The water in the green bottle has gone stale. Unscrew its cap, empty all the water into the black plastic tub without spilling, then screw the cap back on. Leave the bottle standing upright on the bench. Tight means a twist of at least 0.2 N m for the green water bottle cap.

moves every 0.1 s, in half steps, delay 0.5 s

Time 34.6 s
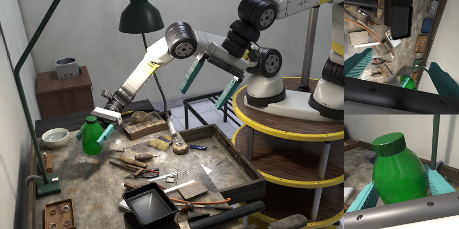C528 R409673527456524413410493544077e501598570 L513609471445583490420444478110e628549522

R488534514
R497520507
R500510502e497520496
hold
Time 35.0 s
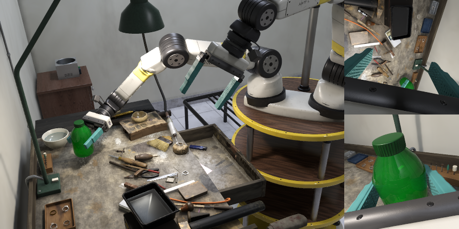C528 R396684538450526417414500552077e495611577 L513609471445583490420444478110e628549522

hold
R504498501500500500533
hold
hold
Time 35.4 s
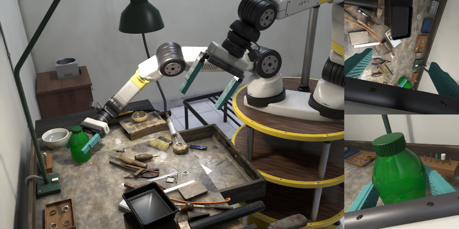C528 R393691541449526418415500553077e493617579 L513609471445583490420444478110e628549522

hold
hold
hold
hold
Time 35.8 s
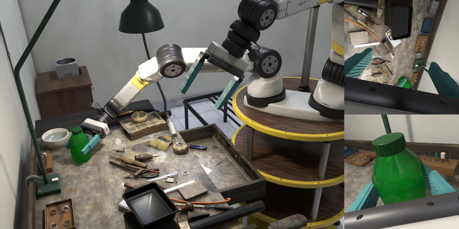C528 R393691541449526418415500553077e493617578 L513609471445583490420444478110e628549522

hold
R504496501
R510492515502500498500
R521486531507500495500
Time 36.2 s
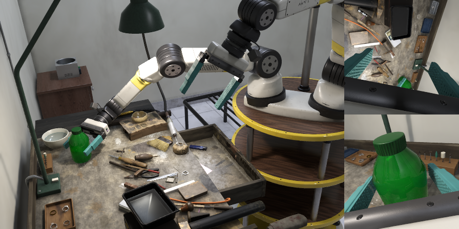C528 R394692541449526418415500553110e493617578 L513609471445583490420444478110e628549522

R537478553513500492500
R547470569519500489500e516436498
R548464573524500486500e521430493
R545458566526498484500e527430490
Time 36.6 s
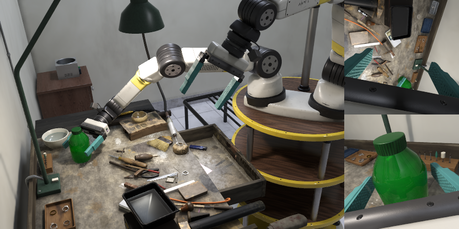C528 R394692541449526418415500553110e493616579 L513609471445583490420444478110e628549522

R542454560527500482500e528432487
R537454555529500481500e530440485
R529462540524500484500
R518474527515500490500
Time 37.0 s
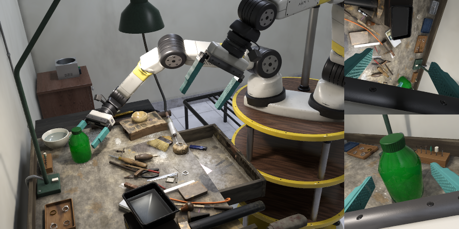C528 R401687554451539422415500553110e497602578 L513609471445583490420444478110e628549522

R510486515507500495500
R505494505
hold
hold
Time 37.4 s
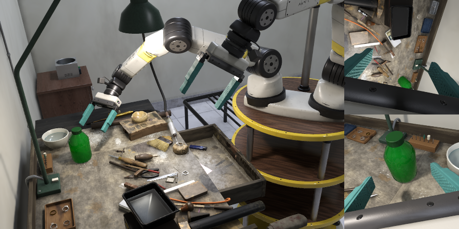C528 R409678566457559432415500553110e503588576 L513609471445583490420444478110e628549522

hold
hold
hold
hold
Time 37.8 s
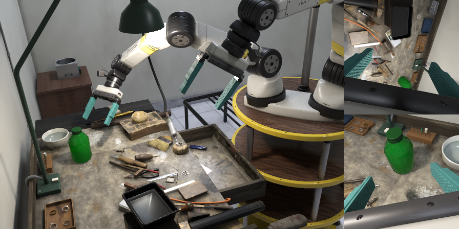C528 R411676569459564435415500553110e504587576 L513609471445583490420444478110e628549522

hold
hold
hold
hold
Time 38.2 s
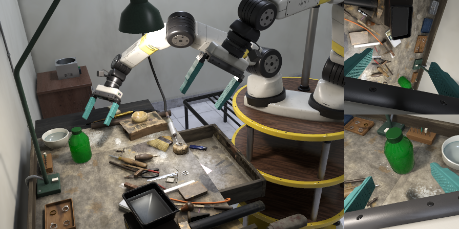C528 R411676569459564435415500553110e504587576 L513609471445583490420444478110e628549522

hold
hold
hold
hold
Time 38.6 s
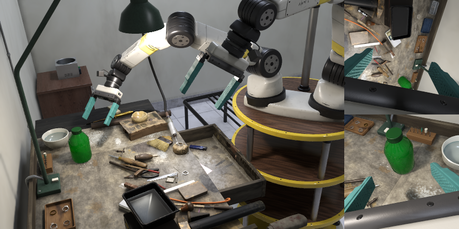C528 R411676569459564435415500553110e504587576 L513609471445583490420444478110e628549522

hold
hold
hold
hold
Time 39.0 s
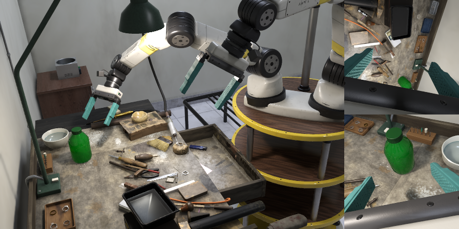C528 R411676569459564435415500553110e504587576 L513609471445583490420444478110e628549522

hold
hold
hold
hold
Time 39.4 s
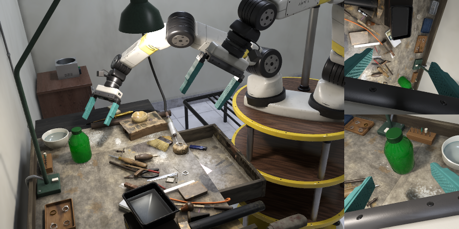C528 R411676569459564435415500553110e504587576 L513609471445583490420444478110e628549522

done
